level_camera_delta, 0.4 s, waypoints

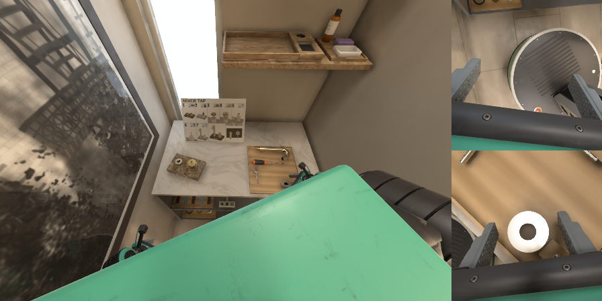R 349 826 376, -43 82 37, 65 -1 76, 74. L -273 792 60, 25 92 30, 93 -15 -33, 110. Base. Head -23 54. Camera 1623, 0 81 58, 100 0 0

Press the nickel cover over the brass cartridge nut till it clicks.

R499535497 L500500500 B500500500 E501500
